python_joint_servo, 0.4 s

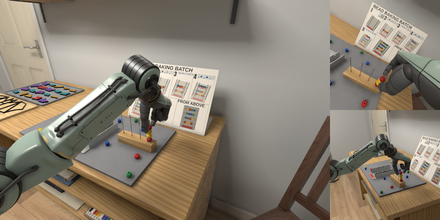R joints 35 14 106 23 -88 -16, 581 -221 881, 3 17 -98, 99 -17 0, 15, tips 19 32 149, 20 79 150, 9 53 84, -13 50 74. Torso joints 636. Base. Camera 90 -430 1208, 85 27 -45, 30 -95 1
arm.servo_j([0.610, 0.247, 1.847, 0.393, -1.541, -0.281])
arm.gripper.move(0.015)
arm.move_thumb(0.019, 0.032, 0.149)
arm.move_index(0.020, 0.079, 0.150)
arm.move_middle(0.009, 0.053, 0.084)
arm.move_ring(-0.013, 0.050, 0.074)
torso.move(0.636)
base.move(0.000, 0.000, 0.000)

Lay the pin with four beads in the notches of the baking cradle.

arm.servo_j([0.581, 0.234, 1.872, 0.332, -1.526, -0.289])
arm.gripper.move(0.016)
arm.move_index(0.020, 0.080, 0.151)
arm.move_middle(0.008, 0.053, 0.087)
arm.move_ring(-0.013, 0.049, 0.079)
